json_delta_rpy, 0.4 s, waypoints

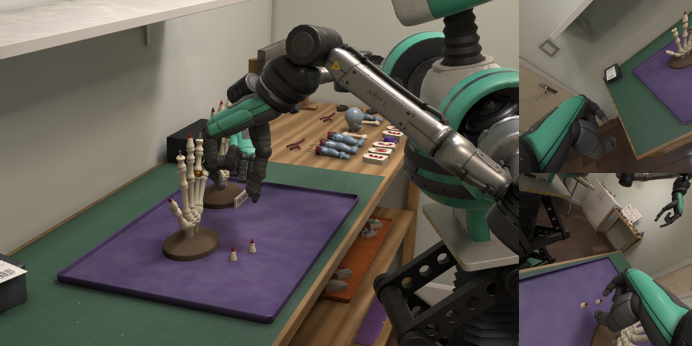R 408 -169 123, 5 11 -99, -11 99 10, 16, tips 15 25 124, 15 69 126, 6 43 74, -10 40 66, -22 39 60. L 459 300 304, 0 -1 -100, -94 34 0, 16, tips 15 -25 125, 15 -68 125, 7 -44 74, -10 -41 66, -22 -39 60. Base. Camera 489 1299 644, -6 -95 -31, -100 5 3

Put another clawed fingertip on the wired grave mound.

{"right": {"position": {"x": 0.8, "y": 25.5, "z": -65.2}, "rotation": {"roll": -6.1, "pitch": 3.0, "yaw": -6.7}, "grip": 0.16, "thumb": {"thumb_x": 0.1, "thumb_y": -0.3, "thumb_z": -0.5}, "index": {"index_x": 0.5, "index_y": 0.0, "index_z": -0.3}, "middle": {"middle_x": -0.3, "middle_y": 0.2, "middle_z": -0.5}, "ring": {"ring_x": 0.0, "ring_y": 0.0, "ring_z": 0.1}, "little": {"little_x": 0.0, "little_y": 0.3, "little_z": -0.7}}, "left": {"position": {"x": 0.4, "y": 0.0, "z": 0.0}, "grip": 0.16, "thumb": {"thumb_x": 0.1, "thumb_y": -0.1, "thumb_z": 0.0}, "index": {"index_x": -0.1, "index_y": 1.0, "index_z": 0.0}, "middle": {"middle_x": -0.1, "middle_y": 0.3, "middle_z": -0.1}, "ring": {"ring_x": 0.0, "ring_y": -0.1, "ring_z": 0.1}, "little": {"little_x": 0.5, "little_y": -0.5, "little_z": -0.4}}, "base": {"forward": -0.1, "left": -0.1, "turn_left": 0.0}}
